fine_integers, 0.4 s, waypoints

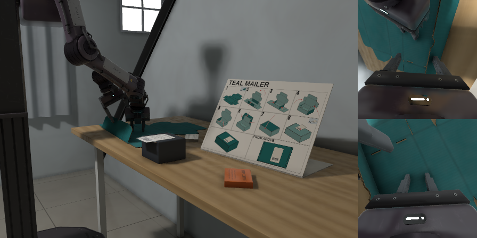R 417 -28 18, 20 53 -83, 94 -35 1, 40. L 353 27 82, 42 -1 -91, -91 0 -42, 85. Base. Camera -145 -1470 329, 47 87 -17, 88 -48 0
41683,-2757,1814,-22298,-15589,-6944,3963,35311,2664,8232,-19814,19894,-4382,8530,0,0,0

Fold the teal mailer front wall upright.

41007,-2869,310,-22459,-15597,-6797,3964,39104,4031,4293,-20952,21080,-2339,8486,49,14,-2
